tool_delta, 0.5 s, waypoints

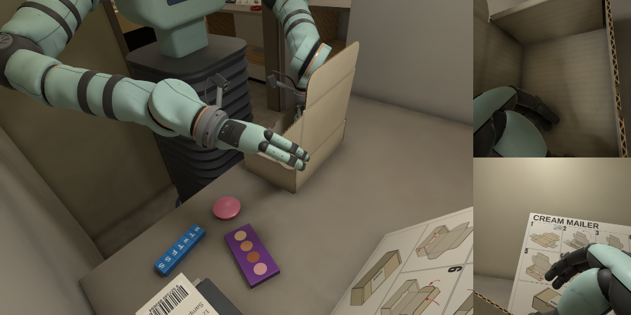R 49 275 324, 75 66 7, 42 -38 -82, 40, tips 13 13 105, 18 66 105, 4 66 105. L 110 419 553, -1 88 48, -3 -48 87, 40, tips 13 -13 105, 18 -65 105, 3 -67 105. Base. Camera 1286, -8 63 77, 99 12 0

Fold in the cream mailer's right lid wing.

R511467495501500499501t500499500m500500500 L500498507499500500514t500500500i500476497m500496501 B500500500
